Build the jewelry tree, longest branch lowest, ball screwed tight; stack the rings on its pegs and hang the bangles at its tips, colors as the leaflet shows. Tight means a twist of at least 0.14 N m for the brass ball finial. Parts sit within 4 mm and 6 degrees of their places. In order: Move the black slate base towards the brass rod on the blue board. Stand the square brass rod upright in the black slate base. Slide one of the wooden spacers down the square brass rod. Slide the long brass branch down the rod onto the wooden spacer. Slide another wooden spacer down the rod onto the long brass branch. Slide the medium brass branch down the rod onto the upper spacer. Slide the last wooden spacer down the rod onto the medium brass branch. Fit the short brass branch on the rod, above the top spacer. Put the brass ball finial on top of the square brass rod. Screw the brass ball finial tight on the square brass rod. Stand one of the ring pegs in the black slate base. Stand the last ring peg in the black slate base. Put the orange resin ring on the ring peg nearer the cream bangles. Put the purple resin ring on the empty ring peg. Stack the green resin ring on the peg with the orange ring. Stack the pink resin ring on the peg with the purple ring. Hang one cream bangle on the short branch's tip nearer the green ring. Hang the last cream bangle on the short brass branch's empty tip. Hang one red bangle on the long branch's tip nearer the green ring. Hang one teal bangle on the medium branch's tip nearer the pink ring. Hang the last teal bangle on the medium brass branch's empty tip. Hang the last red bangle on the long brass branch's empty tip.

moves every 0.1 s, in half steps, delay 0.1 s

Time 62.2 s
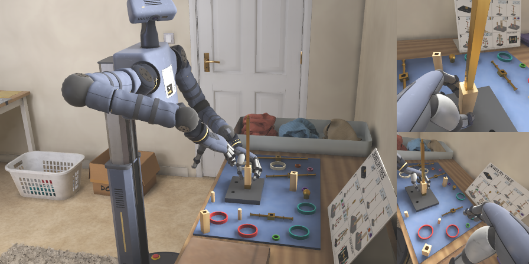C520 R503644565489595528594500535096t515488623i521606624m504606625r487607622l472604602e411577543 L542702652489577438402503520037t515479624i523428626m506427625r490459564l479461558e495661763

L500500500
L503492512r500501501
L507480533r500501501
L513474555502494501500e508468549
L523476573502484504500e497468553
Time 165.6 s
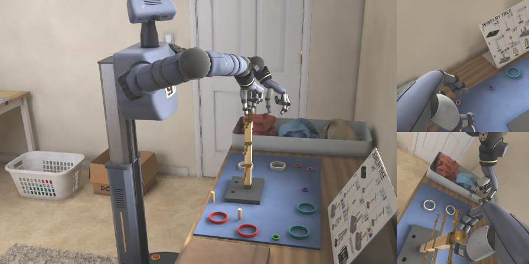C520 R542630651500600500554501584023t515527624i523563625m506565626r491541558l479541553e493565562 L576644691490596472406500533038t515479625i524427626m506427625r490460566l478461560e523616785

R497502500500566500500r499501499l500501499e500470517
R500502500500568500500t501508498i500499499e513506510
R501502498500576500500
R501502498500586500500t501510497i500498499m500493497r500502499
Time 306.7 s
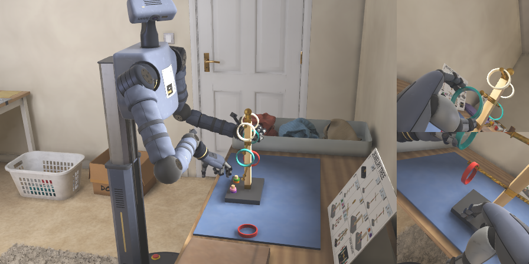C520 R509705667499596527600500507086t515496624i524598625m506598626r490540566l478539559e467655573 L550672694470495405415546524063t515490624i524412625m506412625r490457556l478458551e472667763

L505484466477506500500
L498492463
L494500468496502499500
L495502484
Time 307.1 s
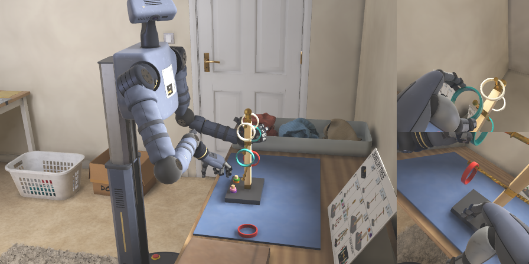C520 R509705667499596527600500507086t515496624i524598625m506598626r490540566l478539559e467655573 L551668687466479408415549520063t515490624i524412625m506412625r490457556l478458551e475670754

hold
hold
L497502488502498501500
L492504474
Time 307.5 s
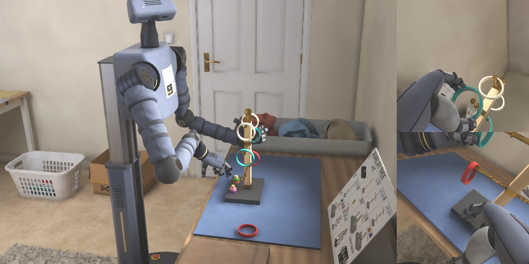C520 R509705667499596527600500507086t515496624i524598625m506598626r490540566l478539559e467655573 L550668685465479409416550520063t515490624i524412625m506412625r490457556l478458551e475671753

L490504467
L491504468
L492508474
L494512481501498498500
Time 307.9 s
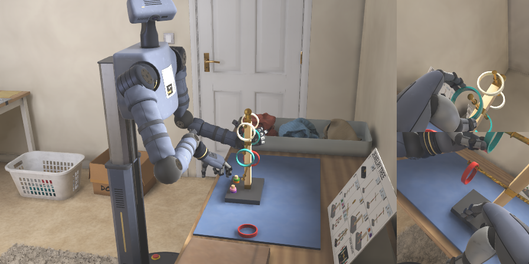C520 R509705667499596527600500507086t515496624i524598625m506598626r490540566l478539559e467655573 L548668679466479408415549520063t515490624i524412625m506412625r490457556l478458551e474672750

L496516489
L498516496500500500500
L500510500
hold
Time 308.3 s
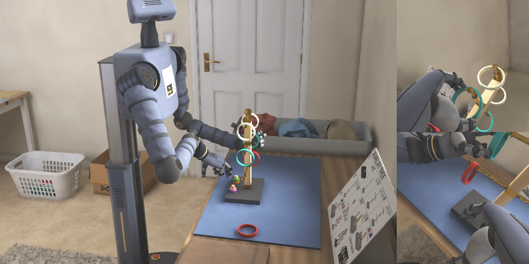C520 R509705667499596527600500507086t515496624i524598625m506598626r490540566l478539559e467655573 L547671676467479408415550519063t515490624i524412625m506412625r490457556l478458551e474672748

hold
R497502475500504500500t500501500i500499500m500499500 Lt502476497i499512500m500512499
R491500446500512500500 Lt500501500i500501500m500501500
R486498422500518500500 Lt500501500i500498500m500499500
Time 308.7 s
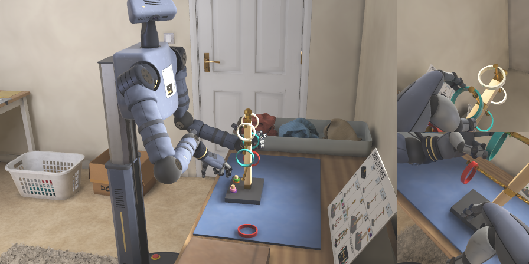C520 R509705665499596527600500506086t515497624i524597625m506597626r490540566l478539559e466654571 L547671676467479408415550519063t515490624i524412625m506412625r490457556l478458551e474672748

R486498406499520502500e453460439 Lt500502500i500497500m500497500
R490498397497522500500e454448435 Lt500502500i500496500m500496500
R497498398498522499500e453444439 Lt500509499i500493500m500492500r500501502l500501501
R503498400500522500500 Lt500514499i500491500m500488500r500503503l500502505
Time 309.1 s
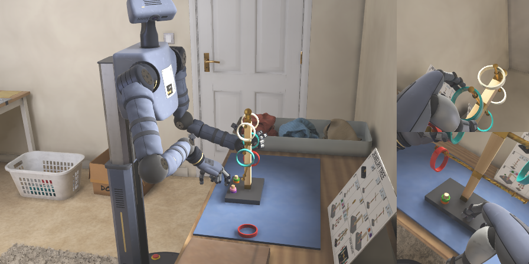C520 R506704645503597526600500490084t515497624i524597625m506597626r490540566l478539559e455646559 L547671676467479408415550519070t515493624i524409625m506409625r490457556l478458551e474672748

R509498399499522502500 Lt500510500m500492500r500501505l500501504
R517498398499520502500 Lt500504500i500499500m500499500r500501503l501502504
R525498401500520500500 L500504503i500502500m500504500r500499505l501501504
R535498404498518499500 L507506518r500501505l501501504
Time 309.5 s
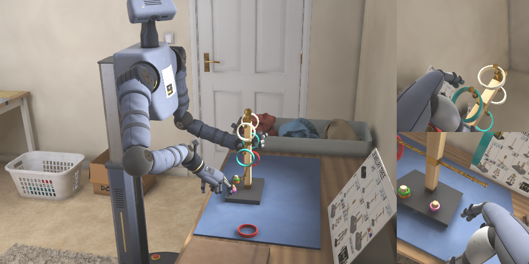C520 R508704623506597525597500475084t515497624i524597625m506597626r490540566l478539559e446634548 L547671676467479408415550519091t515505624i524400625m506399625r490459560l478460555e474672748

R541498406497518500500e491450476 L511506536t500499500i500501500r500501505e503498512
R546498409499518502500e499456479 L515508544r500500502
R552498411500516500500e499464484 L513508542r500500501l500500501
R554498413500516500500 L512506534
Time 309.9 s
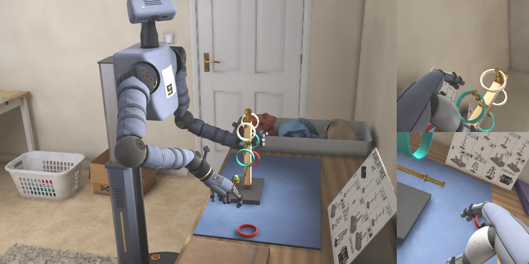C520 R517703602509597523592500461084t515497624i524597625m506597626r490540566l478539559e443624543 L549672682467479408415550519087t515504624i524403625m506403625r490460566l479461559e475672750

R551498416497516500500 L506506525
R545500424497514500500 L503504512
R540504435498510499500
R527514455500508500500
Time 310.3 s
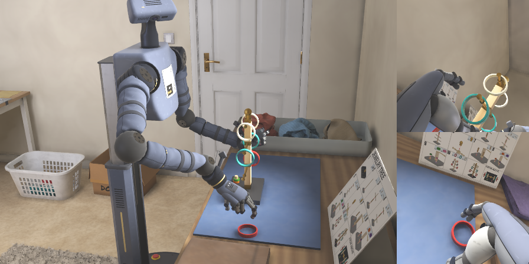C520 R529702583512597521587500451084t515497624i524597625m506597626r490540566l478539559e444620542 L551673688467479408415550519086t515504624i524403625m506403625r490460566l479461560e476671753

R517518475
R508512489498502499500
hold
hold
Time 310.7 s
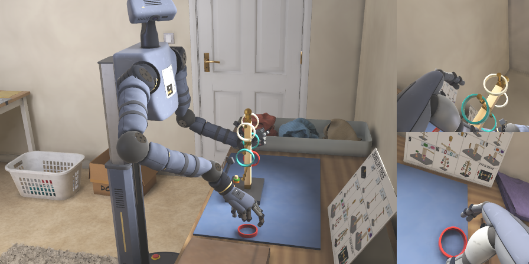C520 R533704576513597521585500448084t515497624i524597625m506597626r490540566l478539559e445621542 L551673688467479408415550519086t515504624i524403625m506403625r490460566l479461560e476671753

hold
hold
R499528502500502500500
R499552502
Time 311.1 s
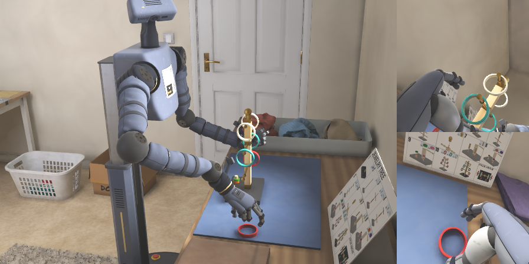C520 R533705576513597520585500447084t515497624i524597625m506597626r490540566l478539559e445621542 L551673688467479408415550519086t515504624i524403625m506403625r490460566l479461560e476671753

R500556500502502501500
R500546500
R500528500
hold
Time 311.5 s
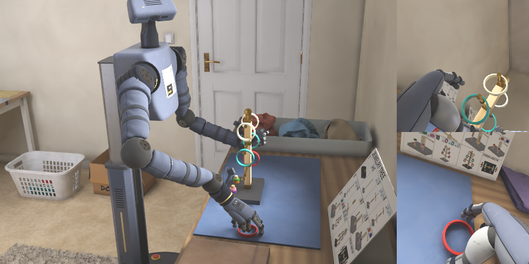C520 R533715577513597521584500446084t515497624i524597625m506596625r490540566l478539559e447627545 L551673688467479408415550519086t515504624i524403625m506403625r490460566l479461560e476671753

R497506500
Rt500505500i500496500m500496500
Rt500506500i500495500m500495500
Rt500506500
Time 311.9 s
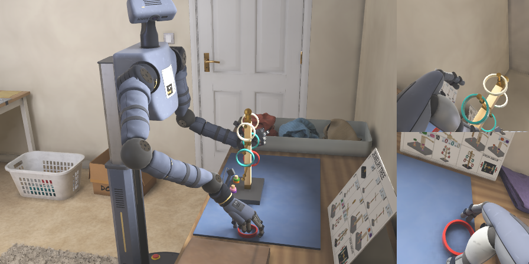C520 R533715577513597521584500446080t515500624i524594626m507596625r490540566l478539559e447628545 L551673688467479408415550519086t515504624i524403625m506403625r490460566l479461560e476671753

Rt500506500i500495500m500495500
Rt500506500i500495500m500495500
Rt500506500i500495500m500495500
Rt500501500i499500500m499495500
